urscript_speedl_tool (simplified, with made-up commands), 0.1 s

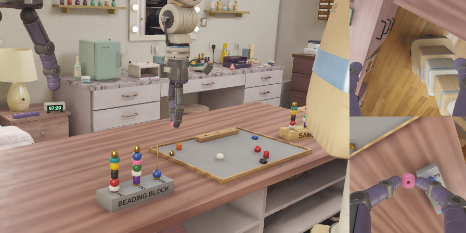R 10 257 973, 0 100 0, 20 0 -98, 18, tips 0 -17 146, 0 18 147. L -191 103 507, 0 100 0, 36 0 93, 126, tips 0 75 146, 0 -74 147. Base. Camera 410, 1 25 97, 100 -4 0

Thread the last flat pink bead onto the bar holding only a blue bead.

right: speedl(in_tool([-0.128, 0.130, -0.031, -0.01, -0.06, -0.38]), a=5)
right: rq_move(249)
right: set_thumb([0.000, 0.000, 0.000])
right: set_index([0.000, 0.000, 0.000])
left: speedl(in_tool([0.000, 0.000, 0.000, 0.00, 0.00, 0.00]), a=5)
left: rq_move(0)
left: set_thumb([0.000, 0.000, 0.000])
left: set_index([0.000, 0.000, 0.000])
set_base([0.000, 0.000, 0.00])
